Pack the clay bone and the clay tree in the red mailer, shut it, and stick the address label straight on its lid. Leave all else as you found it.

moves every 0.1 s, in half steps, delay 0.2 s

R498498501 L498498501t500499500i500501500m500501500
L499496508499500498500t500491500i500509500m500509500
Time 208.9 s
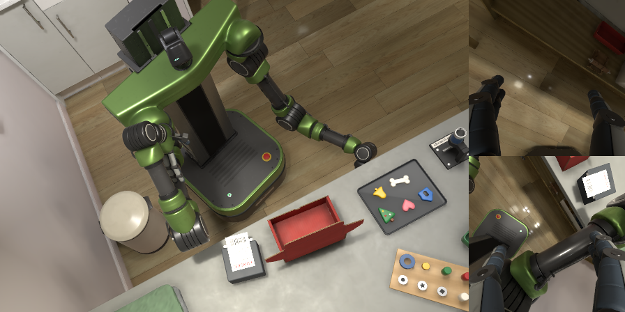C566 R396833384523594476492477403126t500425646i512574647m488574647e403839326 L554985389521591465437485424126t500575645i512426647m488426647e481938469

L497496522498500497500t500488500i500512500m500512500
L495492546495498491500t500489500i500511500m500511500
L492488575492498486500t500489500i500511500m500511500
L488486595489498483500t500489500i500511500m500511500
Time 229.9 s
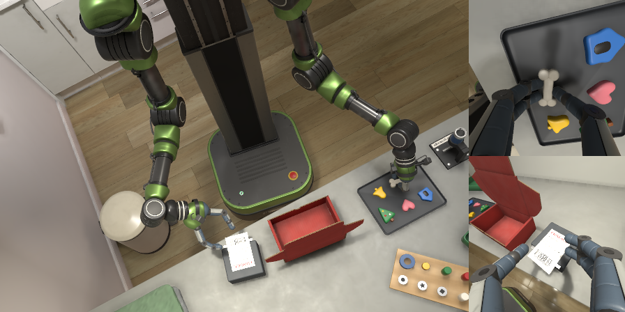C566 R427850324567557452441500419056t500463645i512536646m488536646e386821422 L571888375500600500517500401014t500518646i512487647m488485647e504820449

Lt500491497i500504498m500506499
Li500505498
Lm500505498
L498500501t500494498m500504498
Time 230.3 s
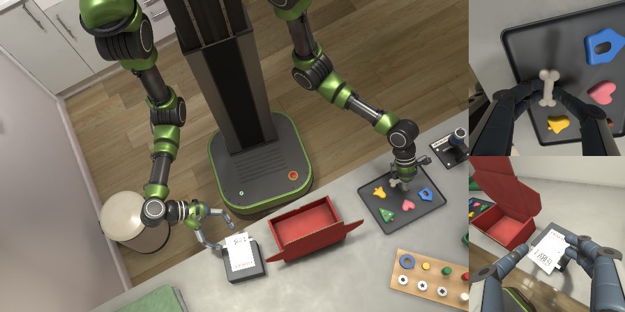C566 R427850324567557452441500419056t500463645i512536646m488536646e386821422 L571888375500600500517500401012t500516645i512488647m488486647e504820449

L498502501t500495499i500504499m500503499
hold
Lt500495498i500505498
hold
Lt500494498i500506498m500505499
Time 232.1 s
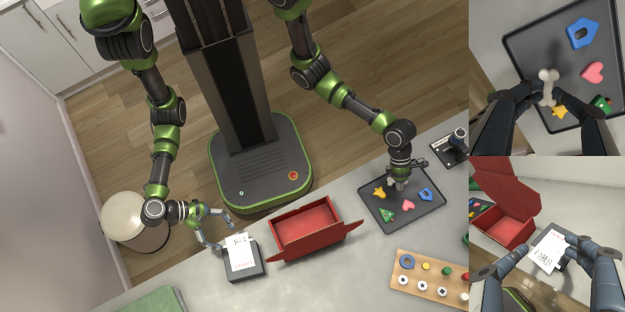C566 R427850324567557452441500419056t500463645i512536646m488536646e386821423 L567880372511599503490505401012t500516645i512487647m488487646e502821449

L455480477512574473500
L455480477510574474500
L455480477510574474500
L455480477510572474500
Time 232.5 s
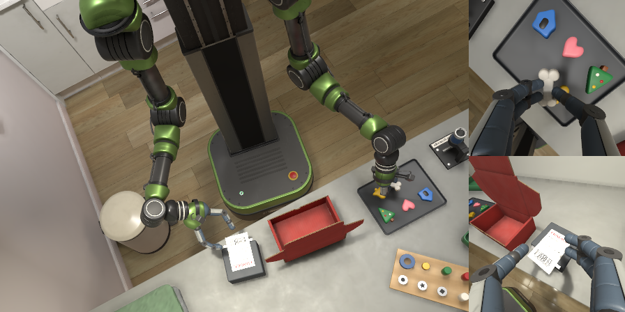C566 R427850324567557452441500419056t500463645i512536646m488536646e386821422 L560877368528596502450516415012t500516645i512487647m488487646e499821450

L455480477510572474500
L455480477510572474500
L456480479510574474500
L454482480510574474500
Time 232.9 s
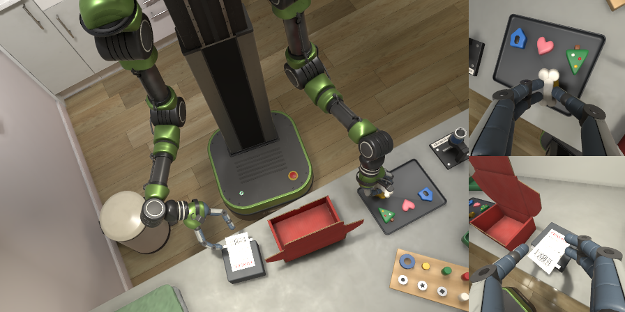C566 R427850324567557452441500419056t500463645i512536646m488536646e386821422 L553873363542590492423531444012t500516645i512487647m488487646e497821451

L454482480510574474500
L456482479510574477500
L456480479510574477500
L456480479512574476500
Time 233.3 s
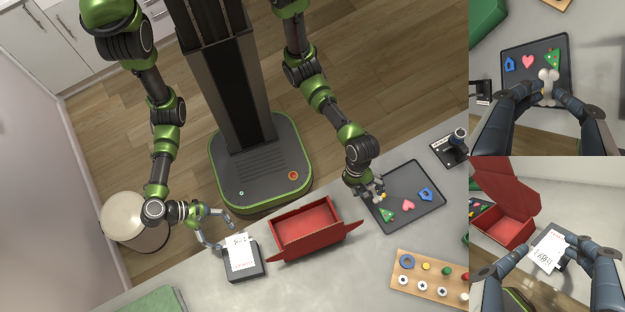C566 R427850324567557452441500419056t500463645i512536646m488536646e386821422 L545870359549584478413546483012t500516645i512487647m488487646e496821452

L456482479512574476500
L456484479512574476500
L456484479510574477500
L456484479510574477500
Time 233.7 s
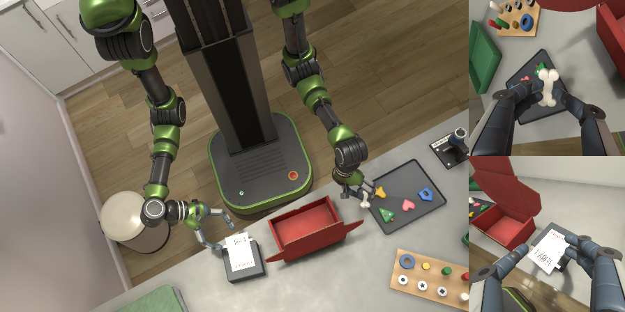C566 R427850324567557452441500419056t500463645i512536646m488536646e386821422 L538867355547579462422558524012t500516645i512487647m488487646e495821452

L456484479512574476500
L456486479512574476500
L456488479512574476500
L456490479513574477500
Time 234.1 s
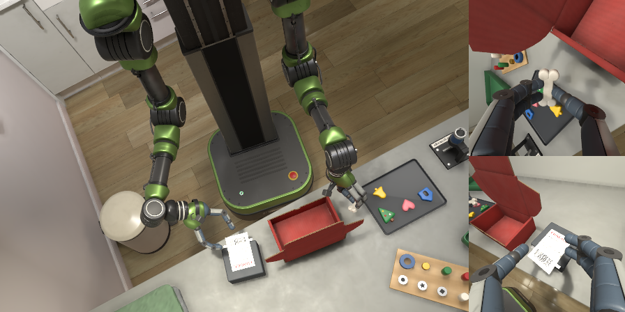C566 R427850324567557452441500419056t500463645i512536646m488536646e386821422 L530865350538576448449565557012t500516645i512487647m488487646e494821452

L455490477513574477500
L455494477516574478500i500507497m500503499
L452496477516574478500
L452500477519572478500
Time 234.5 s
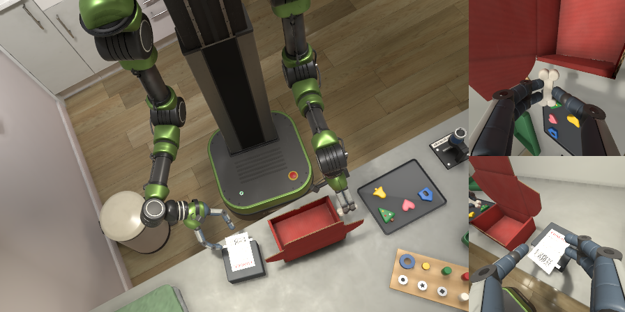C566 R427850324567557452441500419056t500463645i512536646m488536646e386821422 L522863346524577440488563576012t500516645i512488647m488487646e494821450

L452502477519572478500
L450502478520572480500
L450504478523572480500
L450504478524572479500
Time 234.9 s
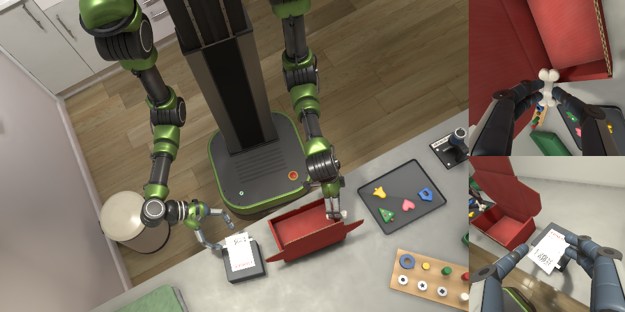C566 R427850324567557452441500419056t500463645i512536646m488536646e386821422 L513864341508581442530554579012t500516646i512488647m488487646e494821445

L447506477527572479500
L446506479530572480500
L446504479533570480500
L446502479533568480500
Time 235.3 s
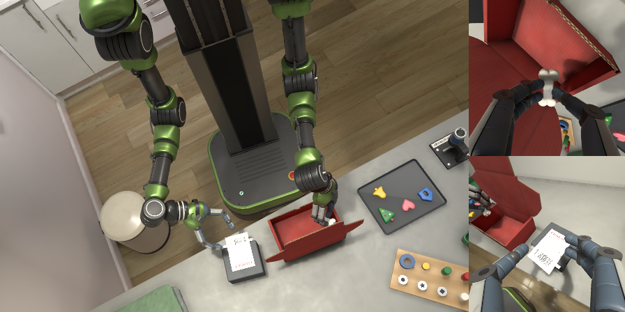C566 R427850324567557452441500419056t500463645i512536646m488536646e386821423 L504865337496589455567536565012t500516646i512488647m488487646e493819437

L444500480535566480500
L443500481537564479500
L444498483540562480500
L448498485538556481500
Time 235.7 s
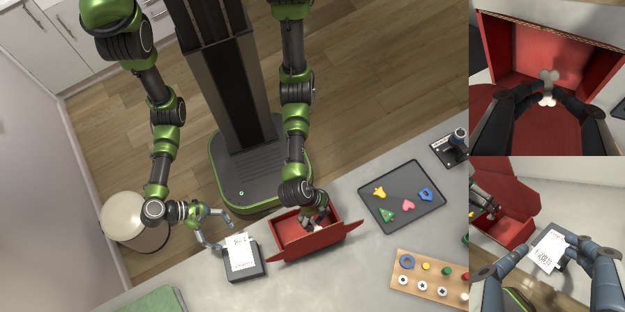C566 R427850324567557452441500419056t500463645i512536646m488536646e386821423 L495866334493597477591516539012t500516646i512488647m488487646e489816426

L459496489531544484500
L471498495521532489500
L483498498
L493498500506508498500
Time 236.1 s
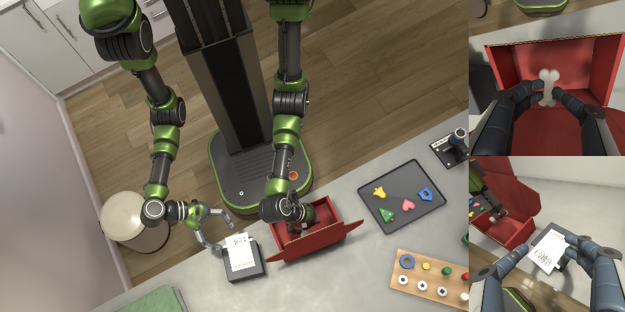C566 R427850324567557452441500419056t500463645i512536646m488536646e386821423 L487866332500600497599501513012t500516646i512488647m488487646e485811417

hold
hold
hold
hold
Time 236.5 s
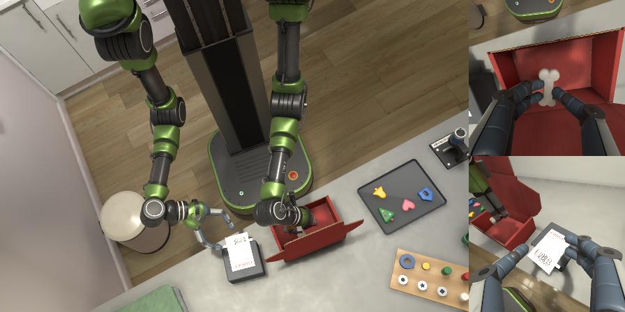C566 R427850324567557452441500419056t500463645i512536646m488536646e386821423 L486866332501600500600499510012t500516646i512488647m488487646e484810415

hold
L502498503
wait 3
L503510500
L503526500
L503550500
